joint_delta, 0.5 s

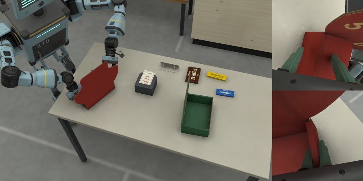R joints 123 24 -119 100 -120 57 88, 574 -105 26, 45 3 -89, 4 -100 -1, 9. L joints 125 51 -119 111 -107 21 83, 551 140 89, 43 -59 -68, 5 -74 67, 64. Torso joints 403. Base. Camera 1632 -472 1445, -49 37 -78, 68 73 -7

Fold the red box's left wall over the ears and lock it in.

R499496492504475499515491 L513400514496384659632490 B500500500
